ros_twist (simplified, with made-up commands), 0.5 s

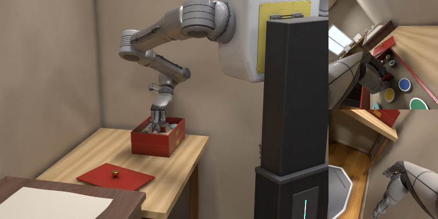R 224 -246 766, -12 -6 -99, 93 35 -13, 104, tips 9 -10 133, 25 112 135, 7 113 135, -11 113 131. L 526 152 885, -12 8 -99, 65 -75 -13, 17, tips 16 -32 134, 26 -65 136, 7 -65 136, -11 -46 61. Base. Camera -1106 1040 1519, 83 -47 -29, -50 -87 -2

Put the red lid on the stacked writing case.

right_twist: {linear: {x: 0.000, y: 0.000, z: 0.000}, angular: {x: 0.00, y: 0.00, z: 0.00}}
right_gripper: {position: 0.104}
right_thumb: {thumb_x: 0.000, thumb_y: 0.000, thumb_z: 0.000}
right_index: {index_x: 0.000, index_y: 0.000, index_z: 0.000}
right_middle: {middle_x: 0.000, middle_y: 0.000, middle_z: 0.000}
right_ring: {ring_x: 0.000, ring_y: 0.000, ring_z: 0.000}
left_twist: {linear: {x: -0.008, y: 0.011, z: 0.082}, angular: {x: 0.00, y: 0.00, z: 0.00}}
left_gripper: {position: 0.022}
left_thumb: {thumb_x: 0.000, thumb_y: -0.008, thumb_z: 0.002}
left_index: {index_x: 0.000, index_y: 0.000, index_z: 0.000}
left_middle: {middle_x: 0.000, middle_y: 0.000, middle_z: 0.000}
left_ring: {ring_x: 0.000, ring_y: 0.002, ring_z: 0.010}
cmd_vel: {linear: {x: 0.000, y: 0.000}, angular: {z: 0.000}}
